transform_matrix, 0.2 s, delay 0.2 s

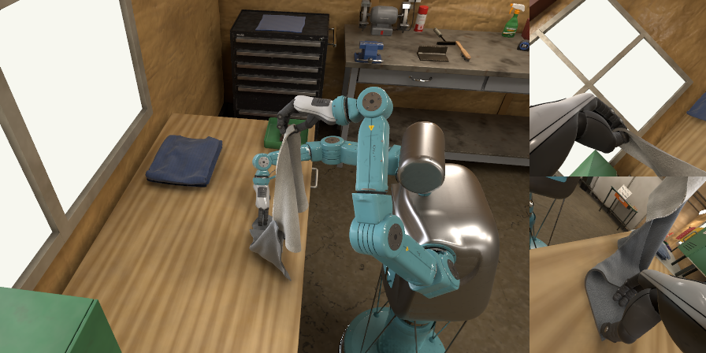R 612 -162 837, 0 0 -100, -10 100 0, 43, tips 15 18 124, 21 76 125, 4 76 125. L 512 110 1432, 52 -8 -85, -84 12 -53, 0, tips 17 -41 124, 22 -55 125, 5 -56 125. Base. Camera 447 947 1979, 11 -76 -64, -99 -15 1
right matrix: -0.995 -0.096 0.003 0.612 -0.096 0.995 0.004 -0.162 -0.004 0.004 -1.000 0.837; gripper: 0.043; thumb: 0.015 0.018 0.124; index: 0.021 0.076 0.125; middle: 0.004 0.076 0.125
left matrix: -0.142 -0.839 0.525 0.512 -0.990 0.120 -0.076 0.110 0.001 -0.530 -0.848 1.432; gripper: 0.000; thumb: 0.017 -0.041 0.124; index: 0.022 -0.055 0.125; middle: 0.005 -0.056 0.125
base: 0.000 0.000 0.000

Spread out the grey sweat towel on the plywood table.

right matrix: -0.995 -0.096 0.002 0.612 -0.096 0.995 0.003 -0.163 -0.002 0.003 -1.000 0.832; gripper: 0.021; thumb: 0.016 0.036 0.121; index: 0.020 0.064 0.124; middle: 0.004 0.070 0.124
left matrix: -0.143 -0.839 0.525 0.512 -0.990 0.121 -0.076 0.110 0.001 -0.530 -0.848 1.432; thumb: 0.021 -0.077 0.103; index: 0.019 -0.030 0.112; middle: 0.005 -0.044 0.118
